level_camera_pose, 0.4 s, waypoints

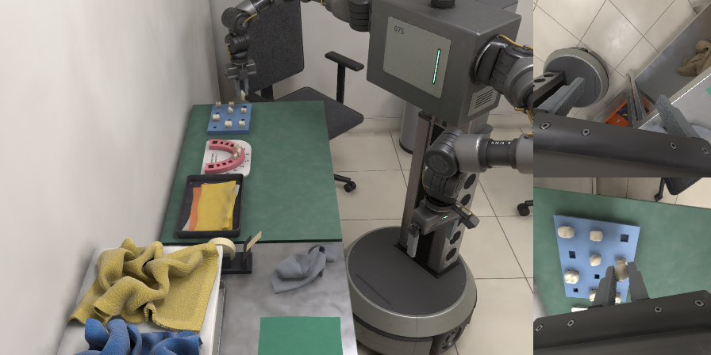R -140 992 1757, 0 100 0, 95 0 31, 18. L 361 947 894, 0 100 1, -89 0 -45, 108. Base. Camera 1096, -3 63 78, 100 5 0
R465748689500600500595500531018 L590737474500600501411500455108 B500500500

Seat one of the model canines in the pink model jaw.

R462748665500600500572500570000
